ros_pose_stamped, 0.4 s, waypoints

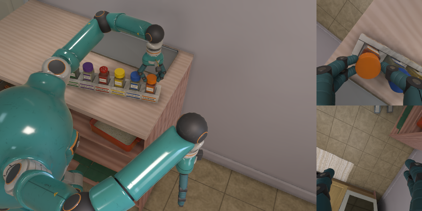R 510 -252 1150, 0 0 -100, 0 100 0, 126, tips 0 -75 146, 12 74 147, -12 74 147. L 468 304 995, 0 -1 -100, -98 -19 0, 39, tips 0 27 146, 12 -28 147, -12 -29 147. Base. Camera 361 -663 1947, 10 64 -76, 99 -6 8
right_pose: {position: {x: 0.5099, y: -0.2520, z: 1.1502}, orientation: {x: 0.000, y: -1.000, z: 0.000, w: 0.000}}
right_gripper: {position: 0.1261}
right_thumb: {thumb_x: 0.0000, thumb_y: -0.0749, thumb_z: 0.1456}
right_index: {index_x: 0.0115, index_y: 0.0736, index_z: 0.1467}
right_middle: {middle_x: -0.0115, middle_y: 0.0736, middle_z: 0.1467}
left_pose: {position: {x: 0.4685, y: 0.3043, z: 0.9952}, orientation: {x: 0.772, y: -0.635, z: 0.003, w: 0.001}}
left_gripper: {position: 0.0386}
left_thumb: {thumb_x: 0.0000, thumb_y: 0.0275, thumb_z: 0.1455}
left_index: {index_x: 0.0115, index_y: -0.0280, index_z: 0.1467}
left_middle: {middle_x: -0.0115, middle_y: -0.0285, middle_z: 0.1469}
base: {forward: 0.0000, left: 0.0000, turn_left: 0.000}

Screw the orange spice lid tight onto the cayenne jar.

right_pose: {position: {x: 0.5095, y: -0.2520, z: 1.1501}, orientation: {x: 0.000, y: -1.000, z: 0.000, w: 0.000}}
left_pose: {position: {x: 0.4682, y: 0.3054, z: 1.0029}, orientation: {x: 0.778, y: -0.628, z: 0.003, w: 0.001}}
left_gripper: {position: 0.0511}
left_thumb: {thumb_x: 0.0000, thumb_y: 0.0345, thumb_z: 0.1456}
left_index: {index_x: 0.0115, index_y: -0.0344, index_z: 0.1468}
left_middle: {middle_x: -0.0115, middle_y: -0.0333, middle_z: 0.1469}
base: {forward: -0.0001, left: 0.0001, turn_left: 0.000}
